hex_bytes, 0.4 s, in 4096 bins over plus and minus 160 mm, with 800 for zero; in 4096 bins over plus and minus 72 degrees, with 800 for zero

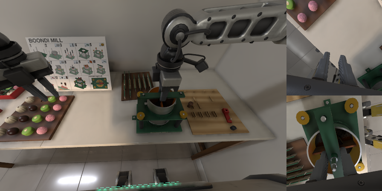R 72 269 240, 1 100 0, 4 0 -100, 26. L -307 234 206, 0 100 1, 79 0 62, 20. Base. Camera 1295, 0 75 66, 100 0 0

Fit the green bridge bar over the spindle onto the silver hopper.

7FE8018097FF805800A88800800800800800800D0F800800800
